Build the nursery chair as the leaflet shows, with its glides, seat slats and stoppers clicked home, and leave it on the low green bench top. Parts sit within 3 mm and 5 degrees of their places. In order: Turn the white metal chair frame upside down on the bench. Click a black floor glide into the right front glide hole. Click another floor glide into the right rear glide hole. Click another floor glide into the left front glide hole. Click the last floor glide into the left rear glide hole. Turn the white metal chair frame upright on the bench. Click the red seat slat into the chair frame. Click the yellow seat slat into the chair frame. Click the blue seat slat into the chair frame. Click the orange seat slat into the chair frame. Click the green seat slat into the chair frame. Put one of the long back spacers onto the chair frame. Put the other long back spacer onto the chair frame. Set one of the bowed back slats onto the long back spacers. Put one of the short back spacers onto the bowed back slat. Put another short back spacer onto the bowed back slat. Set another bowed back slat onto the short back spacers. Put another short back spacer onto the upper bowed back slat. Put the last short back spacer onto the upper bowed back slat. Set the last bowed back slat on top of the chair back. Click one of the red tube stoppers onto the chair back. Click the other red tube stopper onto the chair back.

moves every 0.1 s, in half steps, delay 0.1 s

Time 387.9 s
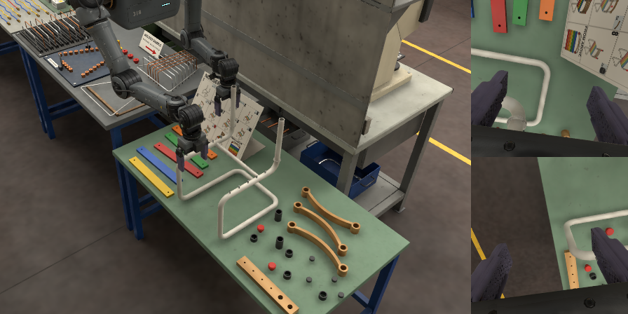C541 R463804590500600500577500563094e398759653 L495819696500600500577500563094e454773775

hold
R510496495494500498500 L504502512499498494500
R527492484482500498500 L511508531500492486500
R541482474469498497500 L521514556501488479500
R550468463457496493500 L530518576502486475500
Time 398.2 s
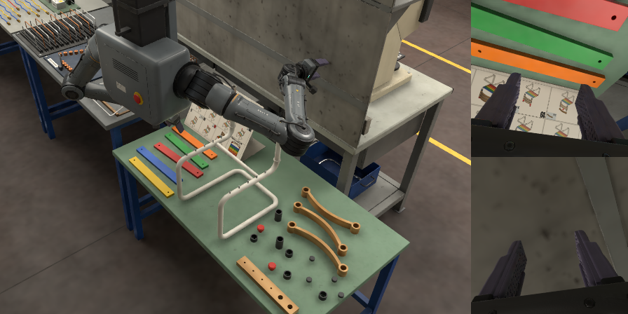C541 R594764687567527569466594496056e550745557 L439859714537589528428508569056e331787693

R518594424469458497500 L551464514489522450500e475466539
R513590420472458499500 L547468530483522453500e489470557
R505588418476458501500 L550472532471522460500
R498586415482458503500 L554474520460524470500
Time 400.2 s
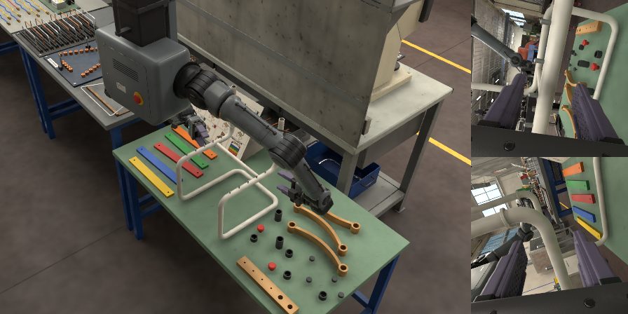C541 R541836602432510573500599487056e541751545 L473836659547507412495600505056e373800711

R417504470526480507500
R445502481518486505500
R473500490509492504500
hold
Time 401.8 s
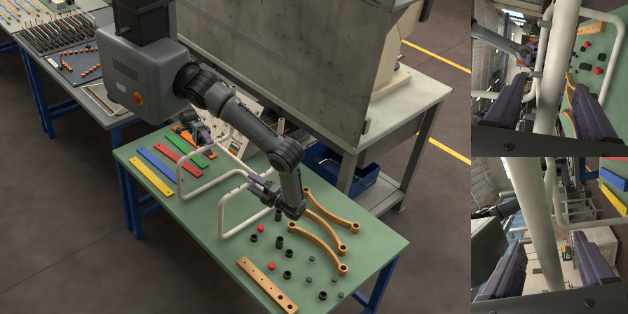C541 R517836603423492563495600506056e541755547 L478837650547507412495600506052e377803706

L500500500500500500460
R500500500500500500460 L500500500500500500462
R500500500500500500465
hold
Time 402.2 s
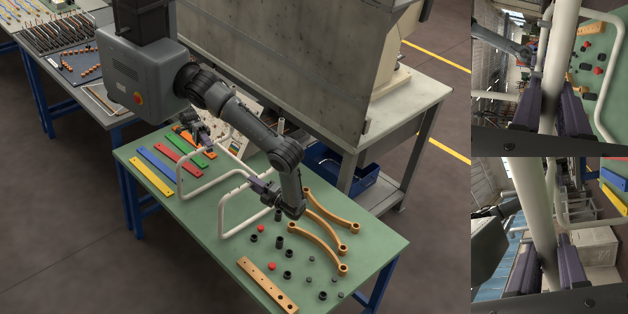C541 R517836603423492563495600506022e541754547 L478837650547507412495600506022e377803706

hold
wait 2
R500482500503500495500 L500480500504500493500
R500464500508500488500 L502462501510500488500
R504456500517500480500 L506454502516500479500
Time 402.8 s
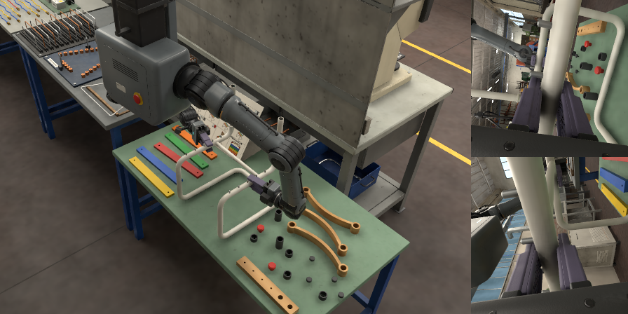C541 R517833603423494563499600508022e542750546 L478833650547509412499600509022e375803707

R506460502522500476500 L508462503520500472500
R507466504525500473500 L507466504521500471500
R505474503523500475500 L507474504523500472500
R507480504523500475500 L507480504523500472500
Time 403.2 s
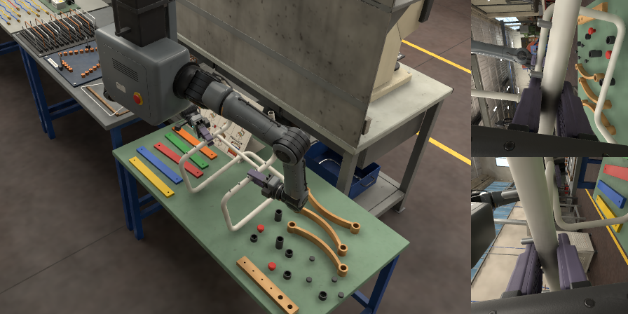C541 R518827603422500563519595525022e544741545 L479827651549513414519595525022e372801709

R508484505523498475500 L508486505521500471500
R510490506525498473500 L510490506523500472500
R508494505525500473500 L509494508524500470500
R510500506525500473500 L509500508524500470500
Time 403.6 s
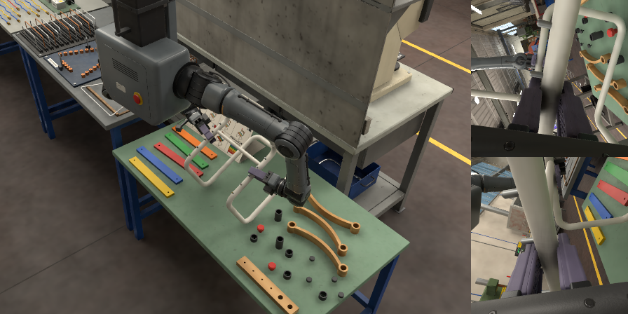C541 R519825605423505563538584540022e545737545 L480825652552517417538583540022e371800710

R510504506526498471500e497502498 L511506509524500470500
R511508509526498471500 L512510510524500470500
R512514508526500471500 L512514510526500471500
R513520509526500471500 L512520510527500470500
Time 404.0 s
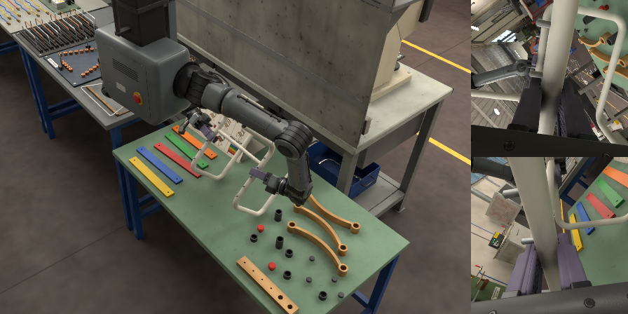C541 R521828606424510564553566553023e545737545 L482828654556520419553566553023e371800712

R512524510526500471500 L512522510525500469500
R514528511527500470500e500520507 L512526510525500469500
R515530510527500470500e498524506 L514530511525500469500
R513534509527500470500e500528512 L515534510527500470500
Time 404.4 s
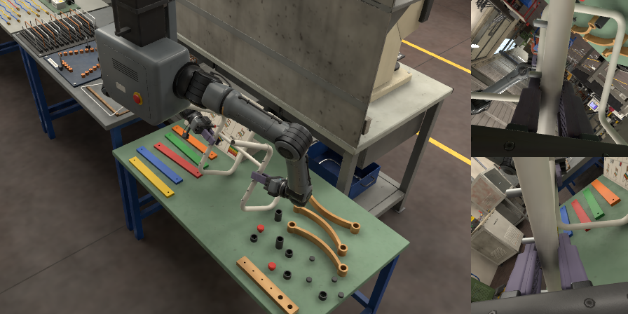C541 R523835608426514566565544562024e545742547 L485835656560520423565543562024e371800712

R513538509527500470500e499532513 L514538511528498468500
R512544510525500469500e497538515 L514540511526498467500
R512546510524500470500e496540517 L512540510525498469500
R514542511524500470500e493540515 L514536511525498469500
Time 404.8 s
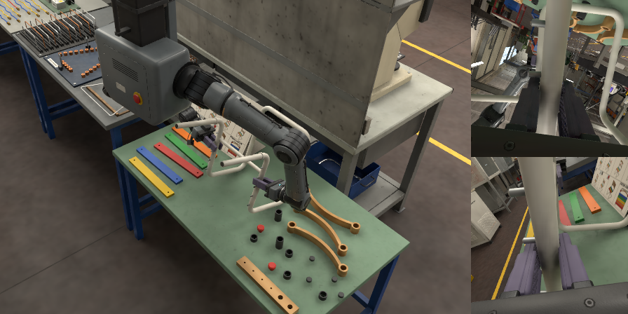C541 R526844610430517569571518568024e545750551 L487844658565521427571517568025e373800711

R515538510524498470500e493536515 L514534511525500469500
R513534509524498470500 L514530511525500469500
R513530509525500469500 L514528511525498469500
R512526508525500469500 L512524510525498469500
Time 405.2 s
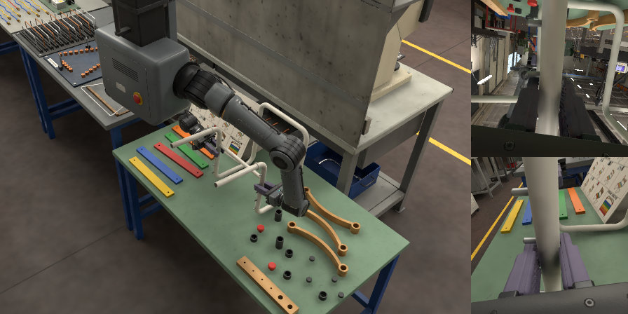C541 R528852612434520572572491568026e542759553 L490852660569519430572490568027e376801711

R512524508525498469500 L511522509525500469500
R512522508525498469500 L512520508527498470500
R512526508526500467500 L512522508528498468500
R509532508525500469500 L507530507528500468500
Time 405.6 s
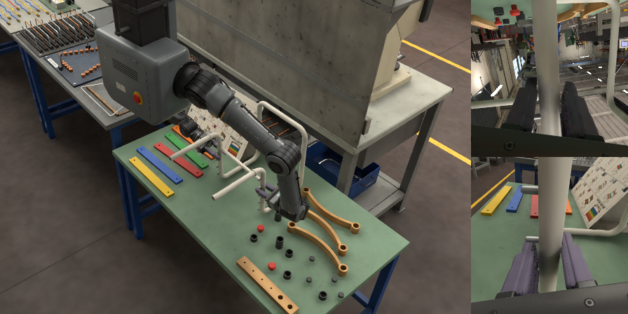C541 R531857613438520576567464565028e539765554 L492857661573515433567463565029e379801710

R506532509525500469500 L505534508523500475500
R509530508525500469500 L506528509523500475500
R507532507522500469500 L509526508526500471500
R507526504521500471500e460552517 L508522505524498470500
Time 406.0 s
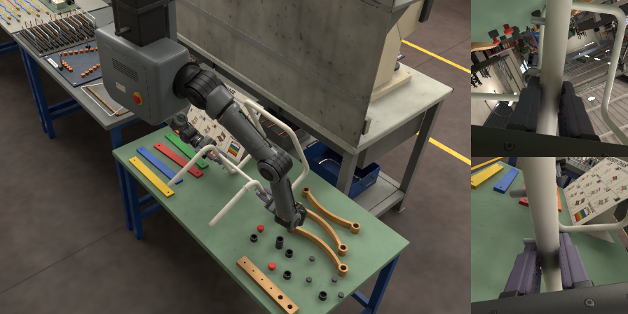C541 R531865615442520579557441557025e533776557 L493865662575512435558441556025e383802710

R508524503522500474500e454558520 L506522502521498471500
R503524499515500481500e459548519 L504520500516500479500
R503522499508500488500e468536520 L503518502510500488500
R506518502e474528519 L506518502504500493500
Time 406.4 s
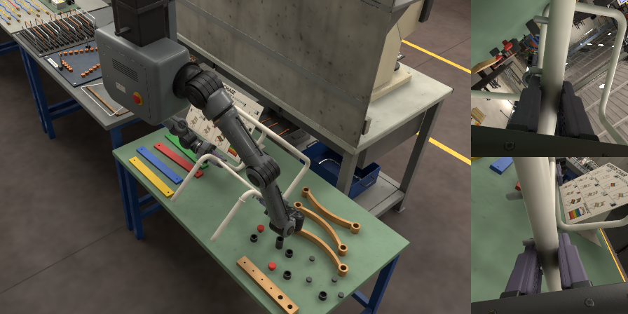C541 R532871615445519581549428550023e524787561 L493870662577509436549427548023e388802708

R503516502502500497500e478524519 L504516500
R503510499e488514511 L503506499
Re497506505 L502504501
hold
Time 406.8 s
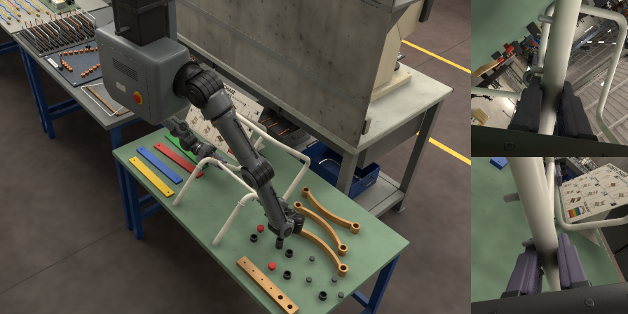C541 R532872615445518582548427548022e521789564 L493872662576508436548427548022e390802707

hold
R500510500498500499534 L502508501500498500534
hold
hold
hold
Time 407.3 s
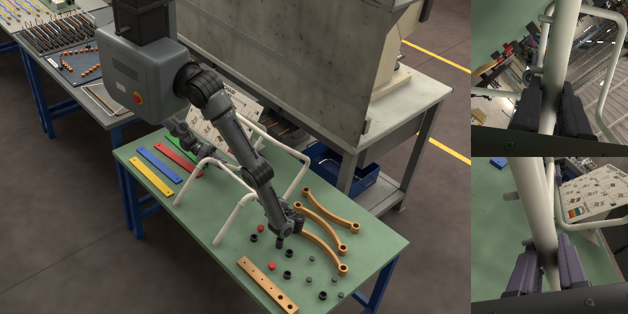C541 R532872615445518581548427548022e521790564 L493872662577507436548427549022e390803707

hold
hold
hold
hold
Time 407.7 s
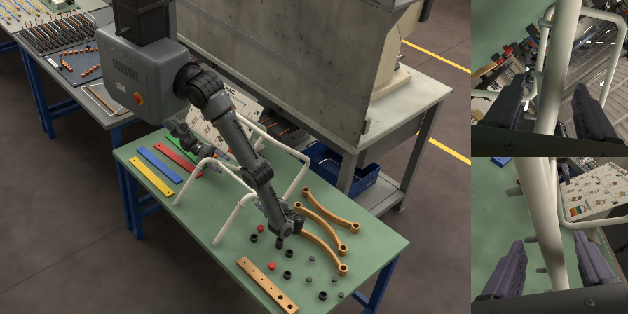C541 R532873615445519581547427549056e521790564 L494872663577508437547427549056e391803706

L498500499
hold
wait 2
R513496480 L484500514
R528490461499502502482 L467496529500502500500
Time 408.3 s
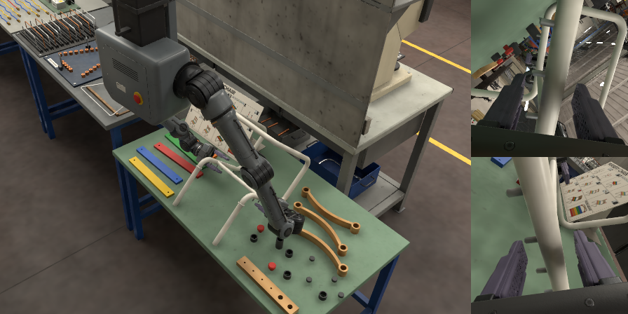C541 R532873615445519581547427549056e521790564 L493872663577508437548427549056e389803707

R540490452494512506500 L454488542506504499500
R552492453489524510500e494494477 L453478548511508498500
R560494455480536516500e494486465 L459466552513512501500
R563496457477546521500e497474448 L473456554510512506500
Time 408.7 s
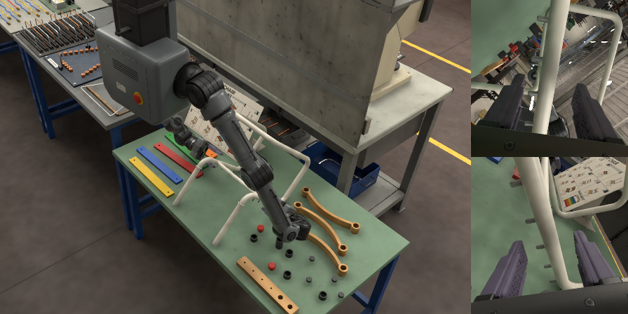C541 R543871604455521587557433547047e520788558 L483869672574511434549424542056e380798717

R564496456478550524500e499468442 L487462539499504509500
R561496449477550525500 L493476519489498510500
R558498440478548526500 L497490505491498506500
R557498437480548528500
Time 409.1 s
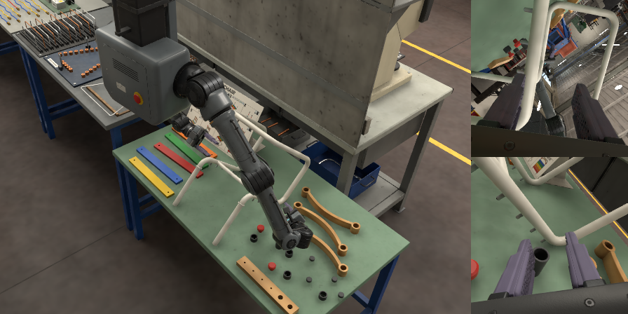C541 R556870594483532593583454531038e520780546 L480862680572515432555428542056e375794722

R556500439480550528500
R552502434482548529500 L500500500
R548504429482548529500
R545508427483550527500
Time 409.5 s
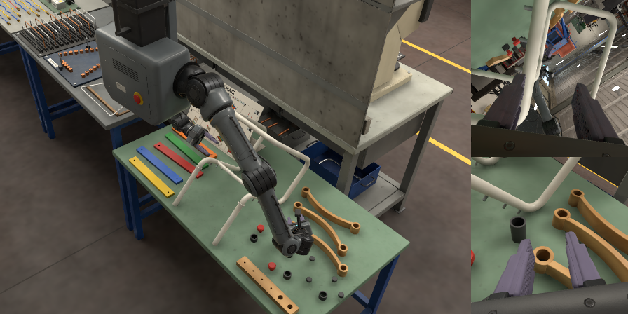C541 R568871579509545589597476502038e520771537 L480862680572515432555428542056e375794722

R543512426484550528500
R538516427485550526500
R535524427485552524500
R529532433484552521500
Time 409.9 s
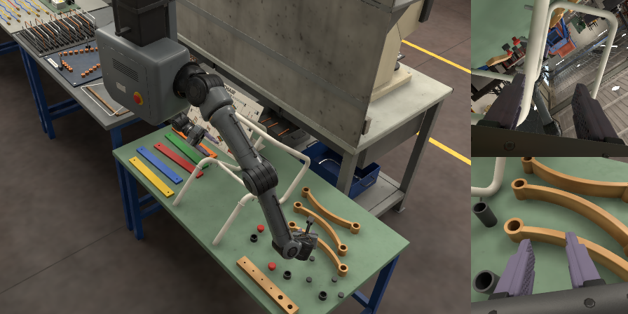C541 R577874563530559575594495466038e520765533 L480862680572515432555428542056e375794722

R520544446485550516500
R515554462487544513500
R509556482491526506500
R506546499496508502500
